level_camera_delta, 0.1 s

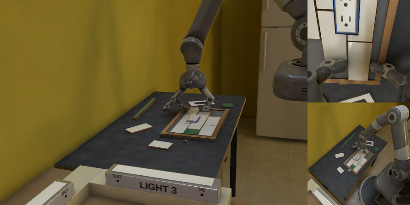R 151 438 1316, 1 100 1, -94 0 35, 45, tips 0 -35 158, 30 121 160, 0 33 160, -30 122 159. Base. Camera 462, -1 29 96, 100 5 0

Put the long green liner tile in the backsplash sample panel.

R500496500500500500501t500500500i500505496m500501500r500504497
